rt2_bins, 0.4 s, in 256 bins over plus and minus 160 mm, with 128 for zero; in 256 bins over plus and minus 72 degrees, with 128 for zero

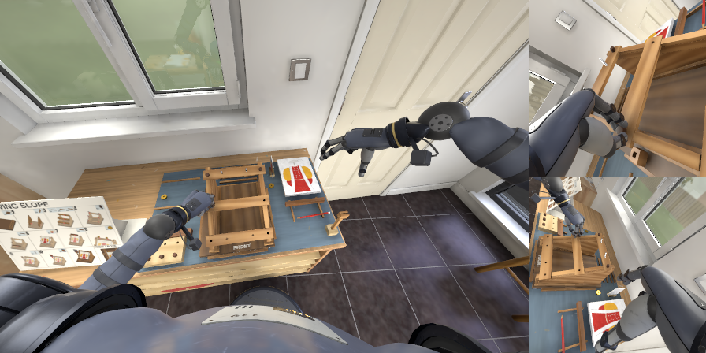R 494 -182 1172, 5 13 -99, 37 92 14, 96, tips 15 -12 123, 24 106 124, 7 107 125, -10 40 66, -22 39 60. L 431 259 944, 40 9 -91, -80 53 -30, 6, tips 14 -33 124, 23 -53 126, 6 -56 125, -10 -42 56, -22 -42 51. Base. Head 6 52. Camera 124 8 1558, 61 6 -79, 11 -99 0

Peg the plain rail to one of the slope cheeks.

0 128 128 128 128 128 128 0 128 128 128 128 128 128 128 128 128 128 128 128 128 128 128 128 128 129 128 128 128 230 127 138 131 129 122 130 128 123 130 128 128 128 128 128 128 128 128 128 128 128
